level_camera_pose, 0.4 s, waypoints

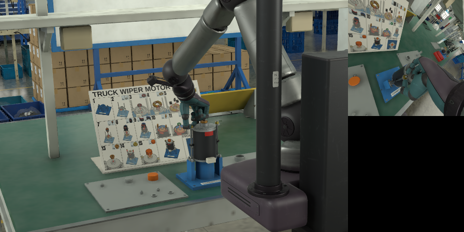R 41 486 1780, 2 100 2, 50 -2 87, 8, tips 17 31 106, 18 64 108, 6 43 68, -10 42 60, -22 40 54. Base. Camera 662, -1 24 97, 100 3 0
R510622695502600502550498587008t500500500i500500500m500500500r500500500l500500500 B500500500

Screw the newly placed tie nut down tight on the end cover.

R511621695502600502550498587007i500499500m500500505r500500504l500500503
